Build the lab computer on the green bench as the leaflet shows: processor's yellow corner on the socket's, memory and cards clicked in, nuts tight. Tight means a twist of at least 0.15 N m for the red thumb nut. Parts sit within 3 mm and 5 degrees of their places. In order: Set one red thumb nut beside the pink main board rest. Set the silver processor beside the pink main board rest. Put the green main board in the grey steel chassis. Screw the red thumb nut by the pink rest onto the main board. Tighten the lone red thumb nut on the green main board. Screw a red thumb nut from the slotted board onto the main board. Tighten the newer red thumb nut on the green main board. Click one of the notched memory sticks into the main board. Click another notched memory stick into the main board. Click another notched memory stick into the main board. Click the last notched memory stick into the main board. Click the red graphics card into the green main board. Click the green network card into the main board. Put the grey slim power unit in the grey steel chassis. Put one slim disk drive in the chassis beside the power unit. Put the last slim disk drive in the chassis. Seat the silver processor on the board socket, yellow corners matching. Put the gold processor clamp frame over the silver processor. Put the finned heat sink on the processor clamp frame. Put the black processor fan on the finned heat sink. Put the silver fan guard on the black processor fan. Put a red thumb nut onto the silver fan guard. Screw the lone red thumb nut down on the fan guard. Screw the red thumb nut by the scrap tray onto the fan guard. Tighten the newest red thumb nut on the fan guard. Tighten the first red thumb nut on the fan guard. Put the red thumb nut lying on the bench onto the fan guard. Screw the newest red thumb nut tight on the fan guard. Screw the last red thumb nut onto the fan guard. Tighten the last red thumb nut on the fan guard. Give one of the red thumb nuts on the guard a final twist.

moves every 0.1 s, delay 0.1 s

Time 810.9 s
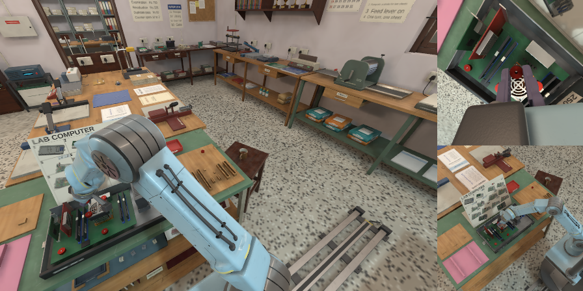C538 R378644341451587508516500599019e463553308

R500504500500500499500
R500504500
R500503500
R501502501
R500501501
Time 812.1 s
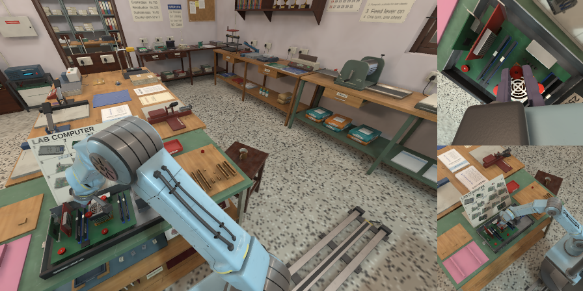C538 R378646341452587508516500599019e462554308

R501500501
R500500502
R499501502
R499501502
R500502501
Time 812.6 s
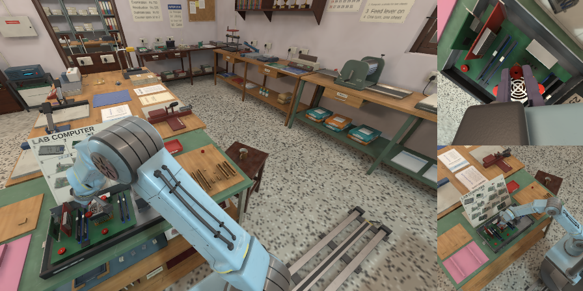C538 R378647341452587508516500599019e462554309

R500503501
R500504501
R500504501
R500503501
hold
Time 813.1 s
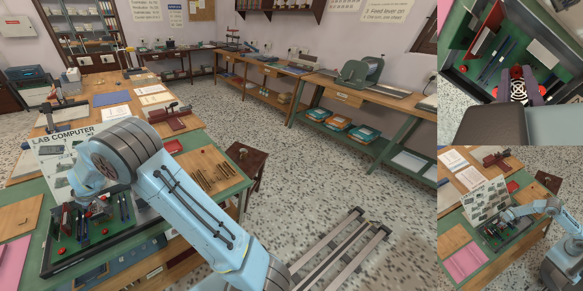C538 R378648341452587508516500599019e461555309

hold
R500500500
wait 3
R500500500500500500510
R500500500500500500507
hold
hold
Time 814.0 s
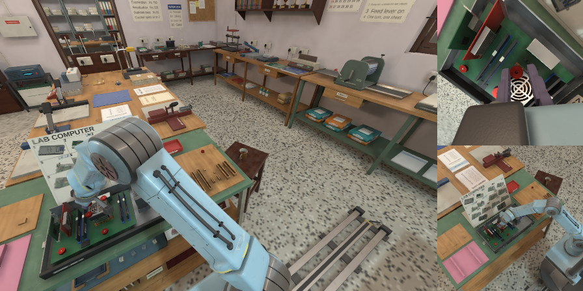C538 R378648341452587508516500599027e461555309

R500501501500500496500
R500502500498500487500e487508492
R499502500497500480500
R499502500496500477500e478521495
R500502499496500478500
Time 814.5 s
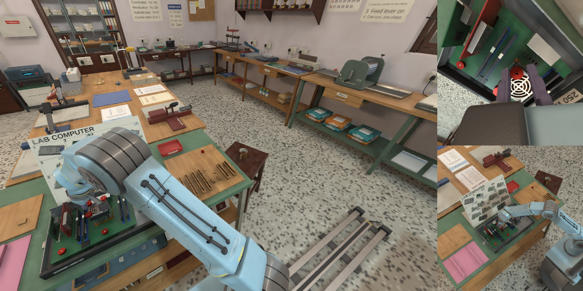C538 R378649341471596504516500599027e456558306

R501501500497500478500
R501500498499488482500
R503501499500467491500
R506500501500453498500
R505500502500450500500
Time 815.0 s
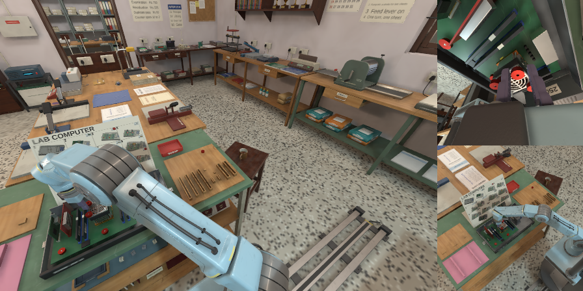C538 R379650341499600500484500599027e448569308

R504500502500449500500
R504501503500448500500
R504500504500448500500
R503500505499448500500
R501500505499449500500
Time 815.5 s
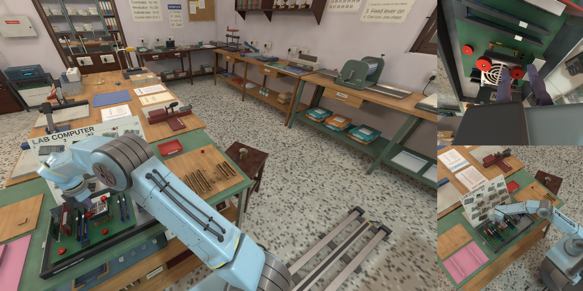C538 R381649342499600500409499541027e452568316

R499500505500449500500
R498500503500460500500
R498500502500482500500
R499500501500496501500
hold
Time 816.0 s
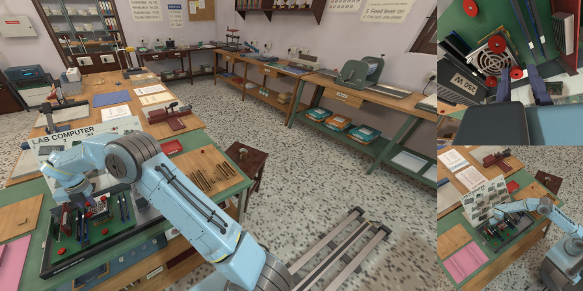C538 R381649344500600499403500476027e454570322

hold
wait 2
R499500498
R499500495
R499500493
R499499493
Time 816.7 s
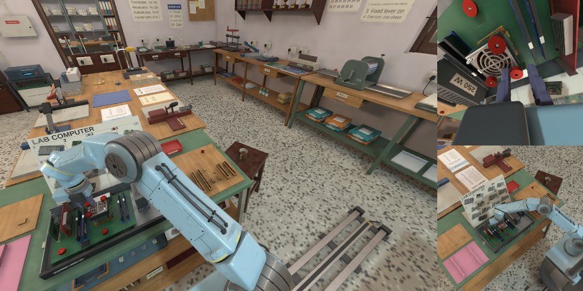C538 R381649343499600499403499477027e455570322

R498499492500500500500
R497499492
R495500493
R493500495
R491500496
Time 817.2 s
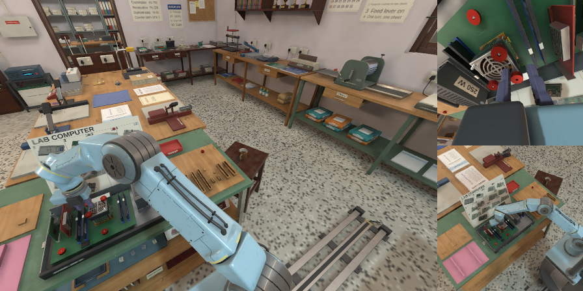C538 R381649341500600500403500477027e454569321

R491500498
R493500501
R494500501
R493500502
R493500502
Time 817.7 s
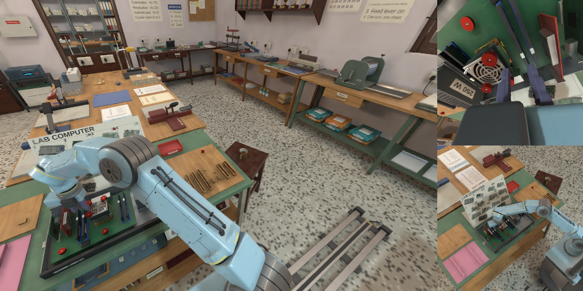C538 R378649339500600499403499477027e452571320

R494500502
hold
hold
hold
R498500507
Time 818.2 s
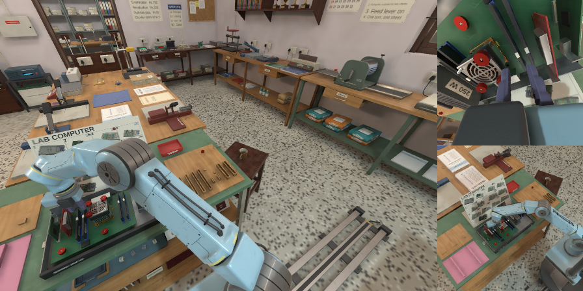C538 R376649339499600499403499477027e451573320

R496500513
R496500518
R500500517
R506500514
R512500510
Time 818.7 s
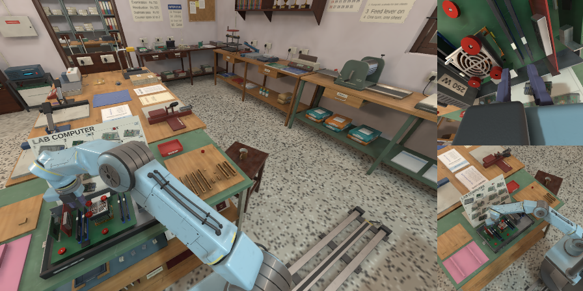C538 R374649344499600499403499477027e450576322

R517500506
R516500499
R511499492
R507499485
R504499481
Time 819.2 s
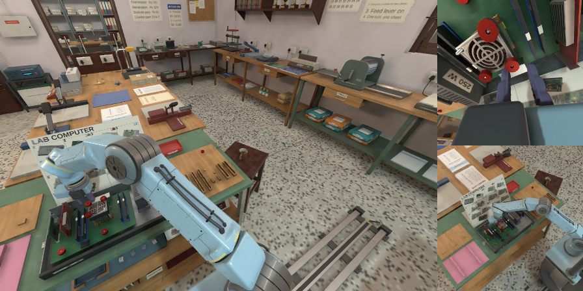C538 R380649347499600500403499477027e454572323

R500500482
R494500486
R488499489
R482499492
R480499500
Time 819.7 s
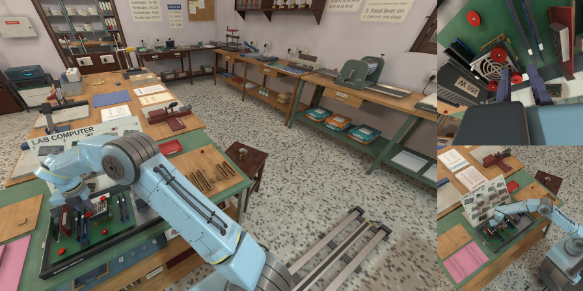C538 R380649340501600499403500477027e453570320

R489501508
R493500513
R497500517
R500500517
R506500514
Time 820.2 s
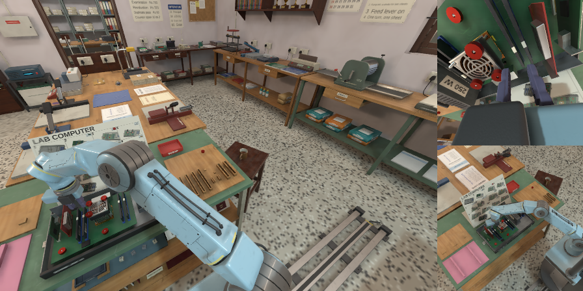C538 R374649343499600499403499477027e450576321

R512500510
R517500506
R516500498
R511500492
R507500485
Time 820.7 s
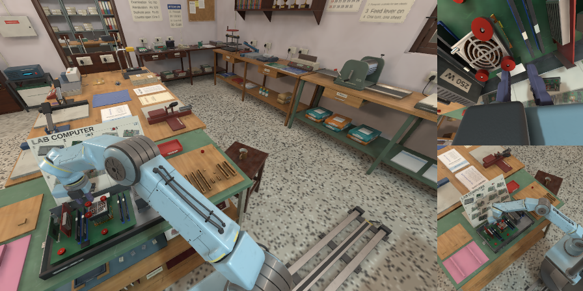C538 R379649347499600500403499477027e453573323

R504500481
R500500482
R494500486
R487499488
R482499490
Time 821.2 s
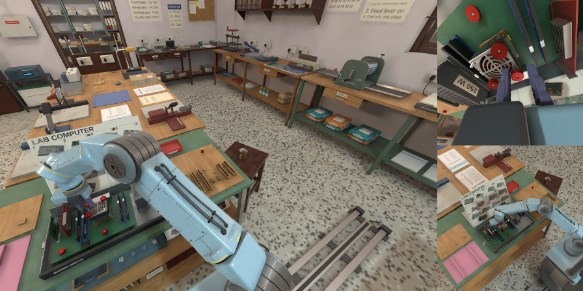C538 R381649342500600500403500478027e454569321

R478499493
R489501498
R500499496
R507500496
R513501500
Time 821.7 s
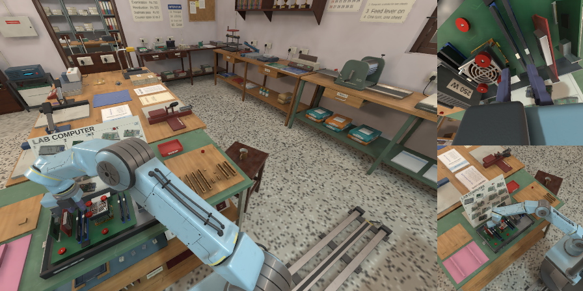C538 R376649338499600499403499477027e451572319

R516499504
R514500507
R507500511
R501500512
R498502510
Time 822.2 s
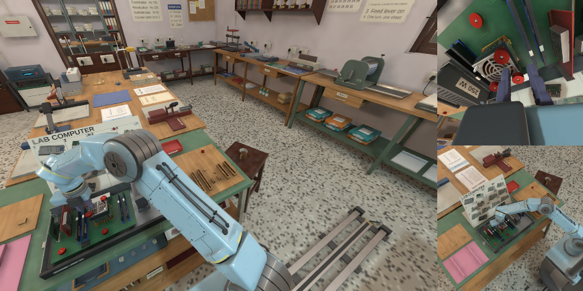C538 R382649341499600500403499477027e456568321

R496502507
hold
hold
hold
hold
R499500498500522500473
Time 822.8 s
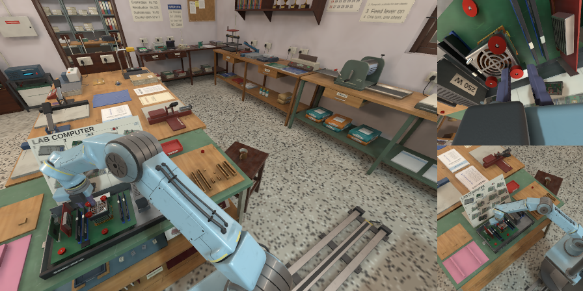C538 R381650344499600500403499477027e455570323

R498500496500544500500
R498500495500551500500
R497500495500554500500
R496500496500555500500e492499482
R496500496500554501500e492499482
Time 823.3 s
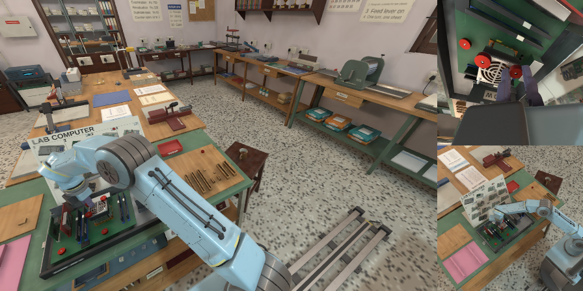C538 R381650343500600499412500548019e452569317

R495500497500553501500e492500484
R494499498500554500500
R494499499500554500500
R494499500501553500500
R494499501501555500500
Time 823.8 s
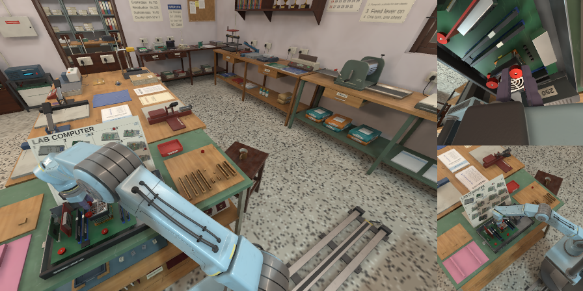C538 R379650341499600499496501600018e448569309

R494499502501554501500
R495499503500553501500
R495499504500554500500
R496499505500554500500
R497498506501554501500
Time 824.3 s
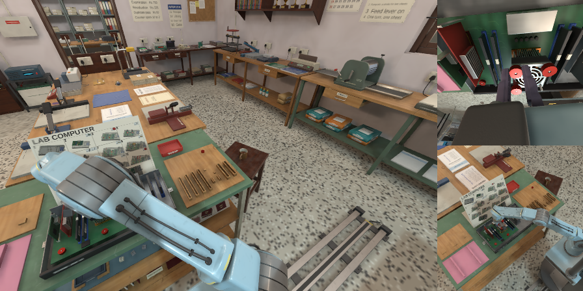C538 R377650342500600499584501554018e443573302

R499498506501554501500
R500498506501555500500
R501498506500555500500
R502498505500554500500e492509487
R503498505501553500500
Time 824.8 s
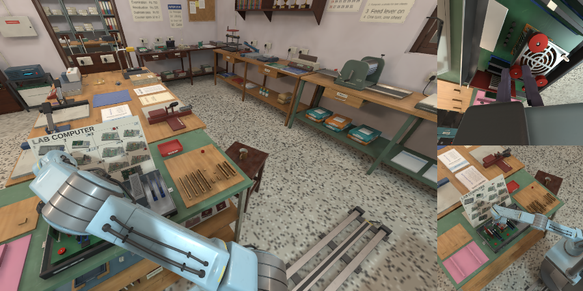C538 R377650344500600499589500455018e439577297

R503497504501555500500
R504497503500554501500
R504497502500553501500
R505497501501554500500
R504497500501552500500
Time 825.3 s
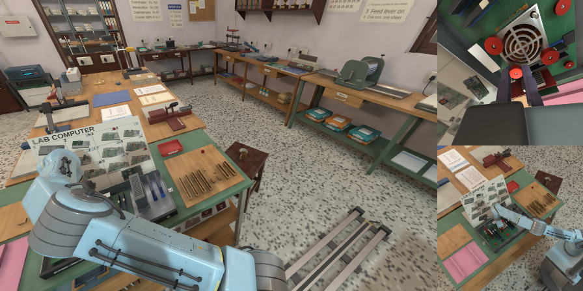C538 R378650345500600499508499400018e435582290

R503497500500534500500
hold
hold
hold
R501496501500500501510
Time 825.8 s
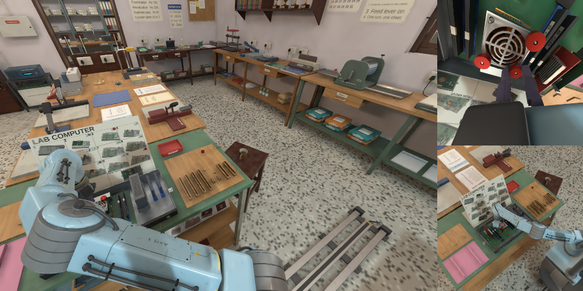C538 R380651345500600499458499409018e434584287

R501496502500496500508
R498499502500476500500
R495502502500454500500
R495500501500445499500
R495500499500443499500
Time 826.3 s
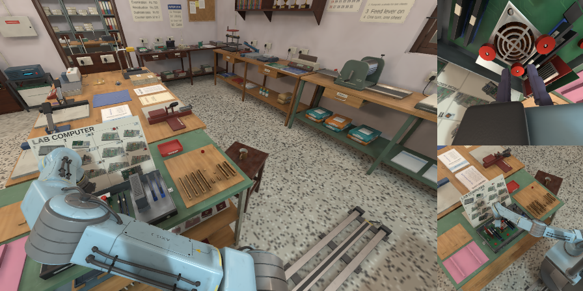C538 R379650346499600499493499400026e435582290

R494501497500443500500e505495511
R495500496500442500500e505495509
R496501495500442499500
R497500495500443500500
R498500494500444500500
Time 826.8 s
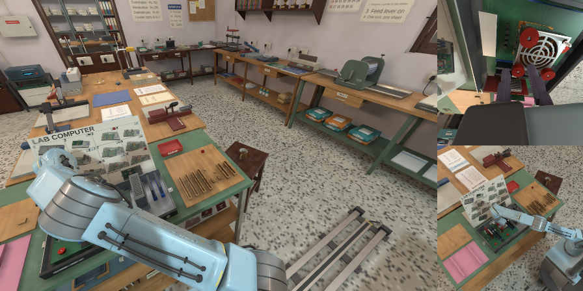C538 R376649345500600500585500448026e438578296

R500500494500444499500
R501500494500443499500
R502500494500442500500
R503500495500442500500
R505500496500443500500
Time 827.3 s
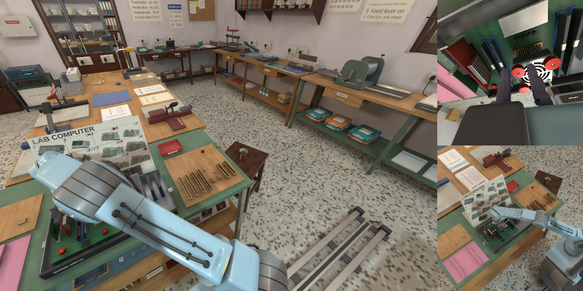C538 R376649342499600500586501552026e443573302

R505501498500444500500
R505500499500448500500
R503500500500467500500
R502500500500489500500
hold
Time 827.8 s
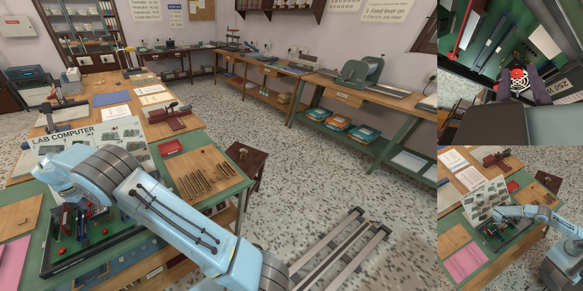C538 R378649341499600499509501600026e447570308

hold
R498500502500525500473e494503491
R496500503500549500500
R495500504500557500500
R496501504500557500500
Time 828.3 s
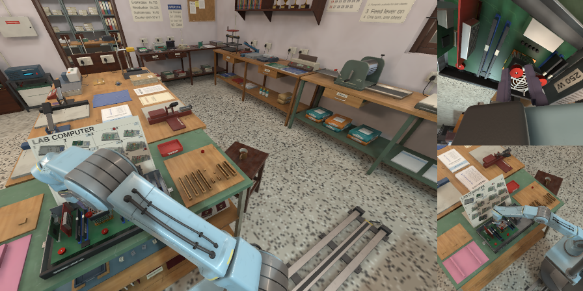C538 R378649341499600499543501590020e446571305

R497501504501557500500
R498500504500557500500
R499500504500557500500
R499500504500555500500
R500500503500543500500
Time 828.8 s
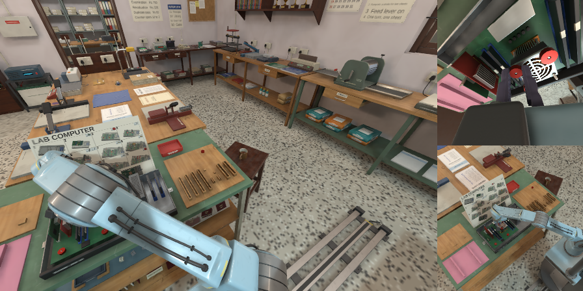C538 R376650343500600500600501505018e441575299

R500500498500478500500
hold
hold
hold
hold
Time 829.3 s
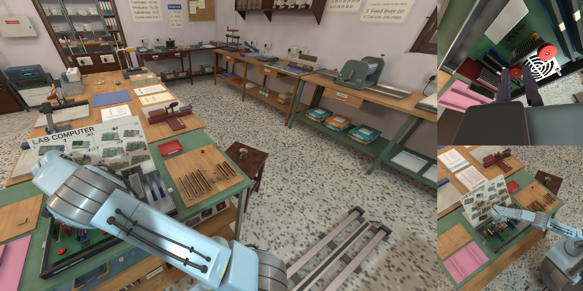C538 R376650343499600500600501502018e441575299

R500500501500520500500
R501500503500541500500
R502500503500548501500
R502500503500549501500
R503499503499550500500
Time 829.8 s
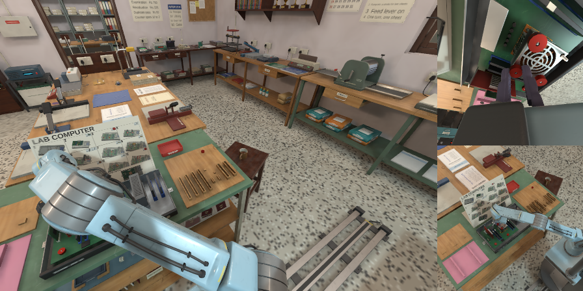C538 R377650344499600500590501456019e439576297

R505499503499551500500
R505499501500550500500
R504499500500546500500e493508486
R502499500500528500500
R501500499500510500500
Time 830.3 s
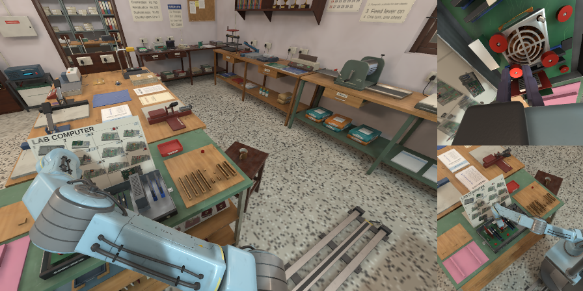C538 R378650346499600500521500402019e436580291

hold
hold
R500500500500500500500
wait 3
R500500500500500500510
hold
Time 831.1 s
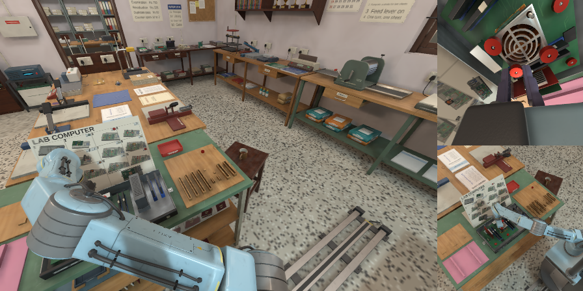C538 R378650346499600500512500401019e436581290

hold
hold
R500497500
R500491500
R500488500
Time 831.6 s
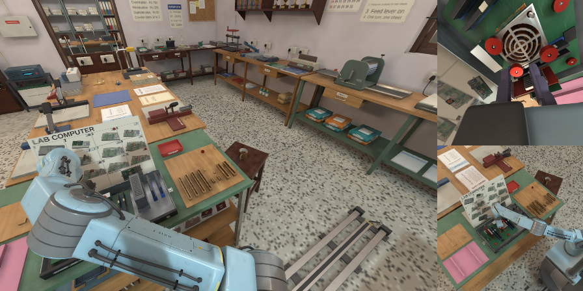C538 R379649346500600500512500401029e436581290

R500492500
R500498501
hold
hold
R505491504500499500500
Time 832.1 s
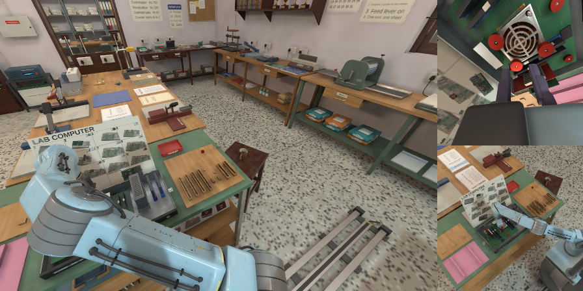C538 R378646346499600500512500401029e436579291

R511482511500496500500
R525485525500491500500
R536495537500486500500
R542500543500484500500
R542500543500484500500
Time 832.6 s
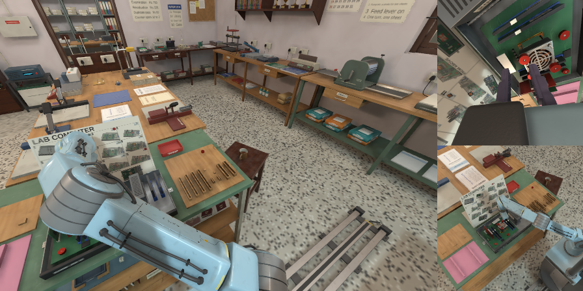C538 R391641359499600500528500404029e441573296

R543500544500484499500
R542499543500484499500
R542500543500484500500
R542500543500484500500
R544500544500484500500
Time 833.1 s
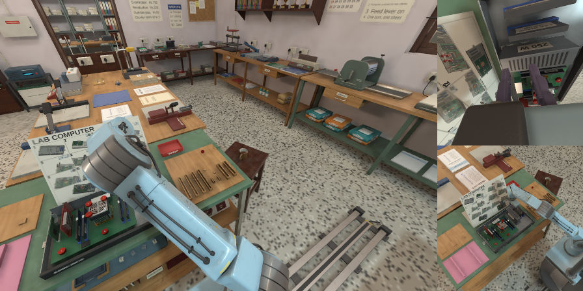C538 R415641382499600500556501417029e452566313

R542500542500484500500
R542500543501484499500e519503531
R542500544501484499500e519505531
R542500543500484500500e522507533
R543500543500484500500
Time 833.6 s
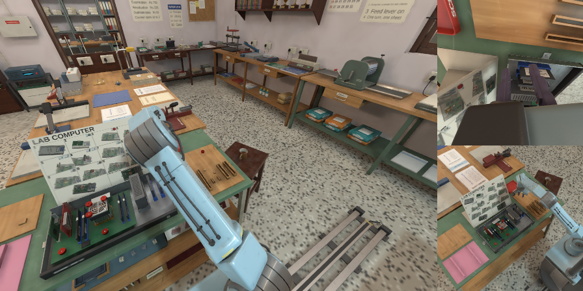C538 R438641406499600501579501439029e463567330

R543501543500483500500
R541500543500483500500
R543501544501484500500
R542501543501484500500
R540505541500484500500
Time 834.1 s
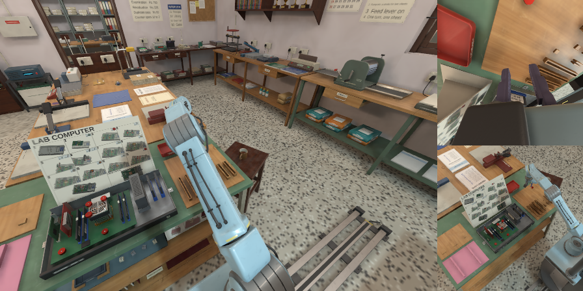C538 R462641430499600501594501466029e479574350

R536513538500486500500
R524527525501491500500
R510537510501496500500
R501535502
R500524500
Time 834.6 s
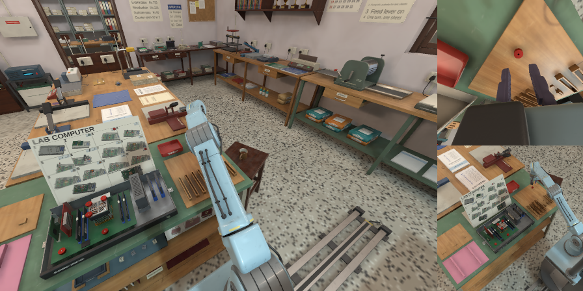C538 R476654444499600501599501484029e490589364

R499511499
hold
R500501500
hold
R500501500
R501506499
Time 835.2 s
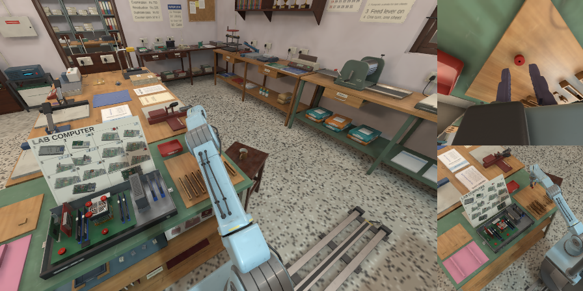C538 R475658444499600501599501484029e489591364

R502512498499500499500
R502518498
R501520498499500499500
R502516498
R502509499
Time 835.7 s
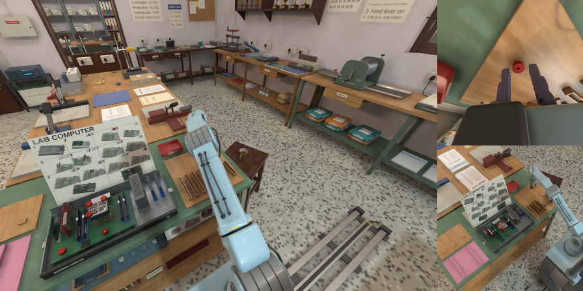C538 R476666443500600500599500484029e489593365

R502503500
R501501500
R501500500
hold
hold
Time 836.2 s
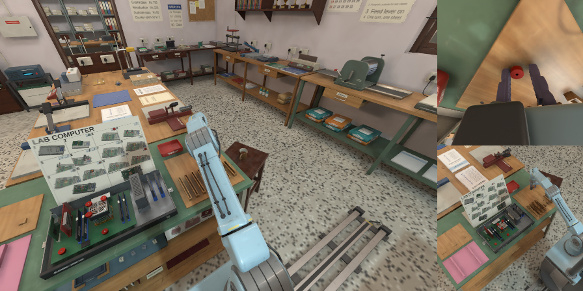C538 R477668443500600500599500484029e489594365

hold
R500500500500500500471
hold
hold
hold
hold
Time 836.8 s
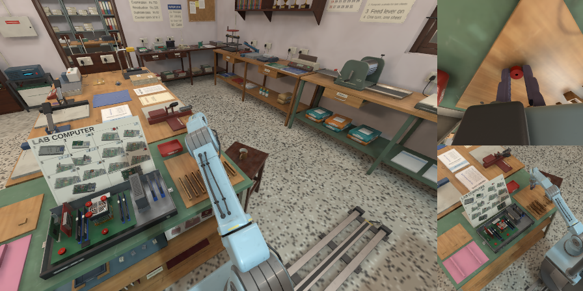C538 R477668443500600500599500484020e489594365

hold
hold
hold
R500486500
R500471500
R500454500
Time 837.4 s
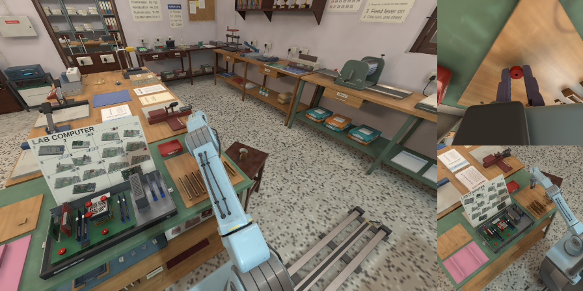C538 R477664442500600500599500484019e489593365

R498446498500499500500
R489450485500496500500
R477465471499492500500
R468482460499489500500
R464494453500488500500e477464462
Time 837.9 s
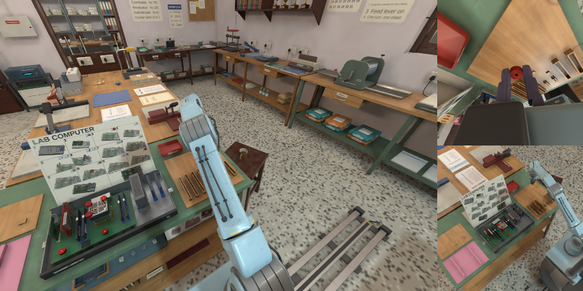C538 R470641434500600500600500493019e488578357

R461499450500487500500e477469461
R462500451500486500500
R463500451499486500500
R461499449499487500500
R462500451500487500500
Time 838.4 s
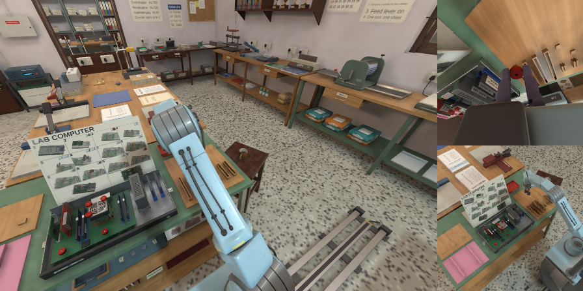C538 R449640407500600500598500518019e477561337

R462500450500486500500
R461500450500486500500
R461500450500487500500
R462500452499487500500
R461500450499486500500
